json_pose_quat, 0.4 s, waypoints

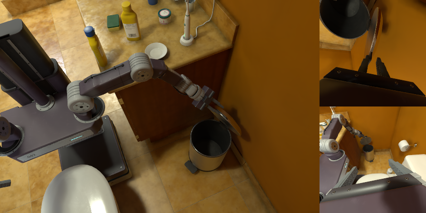R 409 -72 980, -3 79 -61, 99 12 11, 110. L 235 786 607, 43 59 -68, -38 81 45, 26. Camera 689 369 1671, -49 12 -87, 38 92 -9
{"right": {"position": [0.409, -0.072, 0.980], "rotation": [0.296, -0.579, -0.686, -0.327], "gripper": 0.110}, "left": {"position": [0.235, 0.786, 0.607], "rotation": [0.277, -0.122, 0.909, 0.285], "gripper": 0.026}}

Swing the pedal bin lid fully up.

{"left": {"position": [0.210, 0.865, 0.620], "rotation": [0.283, -0.240, 0.874, 0.315]}}
